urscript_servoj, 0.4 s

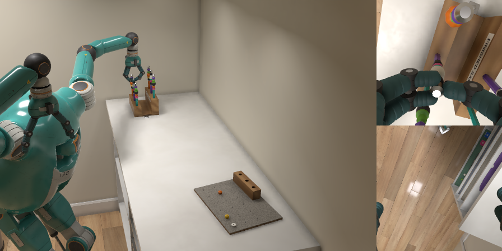R joints 170 100 -90 121 140 -116 4, 278 -284 1167, -1 0 -100, 47 88 0, 126, tips 0 -75 146, 12 74 147, -12 74 147. L joints 109 143 -102 58 -71 92 -15, 68 794 967, 1 0 -100, 67 74 0, 2, tips 0 11 129, 12 -7 130, -12 -9 130. Torso joints 391. Base. Camera 1033 -1269 1772, -27 86 -43, 95 30 0
servoj([2.9636, 1.7387, -1.5774, 2.1094, 2.4458, -2.0241, 0.0721]) # right
rq_move(0) # right
set_thumb([0.000, -0.075, 0.146]) # right
set_index([0.012, 0.074, 0.147]) # right
set_middle([-0.012, 0.074, 0.147]) # right
servoj([1.8994, 2.5013, -1.7773, 1.0202, -1.2323, 1.6001, -0.2609]) # left
rq_move(251) # left
set_thumb([0.000, 0.011, 0.129]) # left
set_index([0.012, -0.007, 0.130]) # left
set_middle([-0.012, -0.009, 0.130]) # left
set_torso([0.391])
set_base([0.000, 0.000, 0.0000])

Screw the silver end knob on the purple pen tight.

servoj([2.9658, 1.7384, -1.5758, 2.1073, 2.4473, -2.0267, 0.0732]) # right
servoj([1.9402, 2.5198, -1.7538, 1.0519, -1.2869, 1.6243, -1.1669]) # left
rq_move(254) # left
set_thumb([0.000, 0.007, 0.127]) # left
set_index([0.012, -0.003, 0.128]) # left
set_middle([-0.012, -0.005, 0.128]) # left
set_torso([0.390])
